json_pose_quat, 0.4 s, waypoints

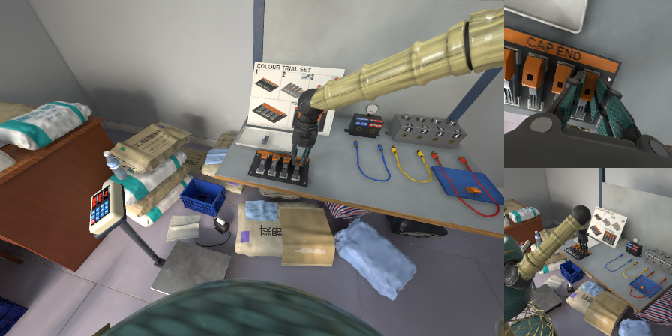R 717 -35 46, 0 0 -100, -4 -100 0, 21. Head 13 45. Camera 130 18 546, 69 16 -70, 23 -97 0
{"arm": {"position": [0.717, -0.035, 0.046], "rotation": [0.001, 1.000, -0.019, 0.000], "gripper": 0.021}, "head": [0.232, 0.778]}

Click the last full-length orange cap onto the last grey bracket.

{"arm": {"position": [0.716, -0.034, 0.045], "gripper": 0.034}}
